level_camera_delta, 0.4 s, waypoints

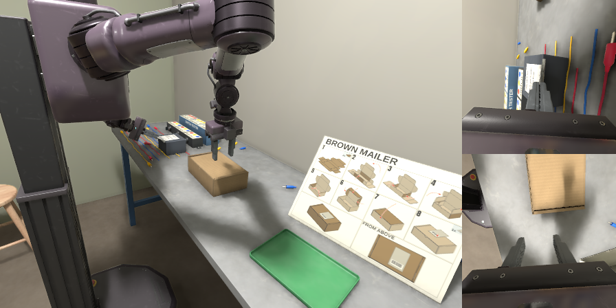R -7 309 741, 0 99 17, 85 -9 51, 50. L -357 410 1170, 84 44 30, -37 89 -27, 0. Base. Camera 1303, 3 38 92, 100 -7 0

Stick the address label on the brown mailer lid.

R501501501500500500500 L514447507498500503499 B500500500
